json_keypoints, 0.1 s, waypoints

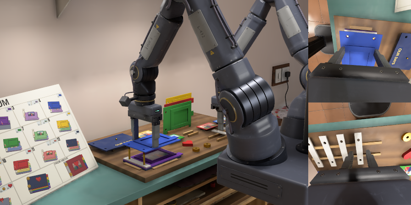R 382 -137 59, 0 0 -100, -1 100 0, 36. L 405 247 93, 0 1 -100, 100 1 0, 83. Base. Camera -524 1078 519, 71 -67 -24, -69 -73 -2
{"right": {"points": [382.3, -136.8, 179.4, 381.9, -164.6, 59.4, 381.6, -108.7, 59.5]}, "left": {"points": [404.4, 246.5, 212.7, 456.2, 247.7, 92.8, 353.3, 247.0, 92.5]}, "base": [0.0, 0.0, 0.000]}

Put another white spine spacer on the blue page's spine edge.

{"right": {"points": [382.0, -136.8, 171.4, 381.9, -164.6, 51.4, 381.6, -108.7, 51.5]}, "left": {"points": [404.2, 247.3, 202.7, 451.2, 247.0, 82.9, 358.2, 247.6, 82.4]}, "base": [0.1, 0.0, 0.000]}
